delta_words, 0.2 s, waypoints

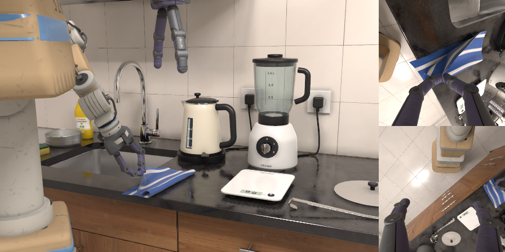R -38 33 725, 0 100 0, -34 0 94, 126, tips 0 -74 146, 0 74 147. L -150 358 1105, 43 87 24, 54 -47 70, 0, tips 0 9 148, 0 -4 147. Camera 1280, 0 20 98, 100 2 0

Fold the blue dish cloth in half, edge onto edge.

R right 0 tipaway 0 L right 1 tipaway 0 open 1t500471483i500536475
